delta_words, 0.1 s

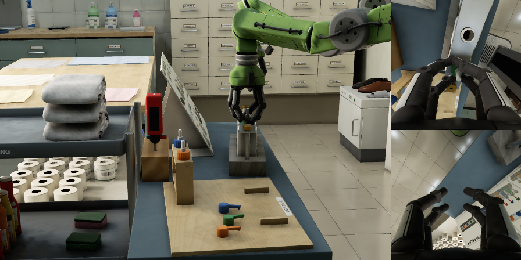R 180 350 1899, 0 100 0, -70 0 -72, 30, tips 19 -23 146, 18 23 147, -18 23 147, -18 -23 147. L 134 374 1530, 0 100 0, 99 0 17, 0, tips 21 -1 143, 18 -11 147, -18 -1 144, -18 10 147. Base. Camera 519, 0 26 97, 100 1 0

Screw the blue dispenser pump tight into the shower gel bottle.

R right 0 open 1t500500500i500500500m500500500r500500500 L right 1 away 1 tipaway 0 open 23t499522503i500489499m500479502r500512499 B500500500
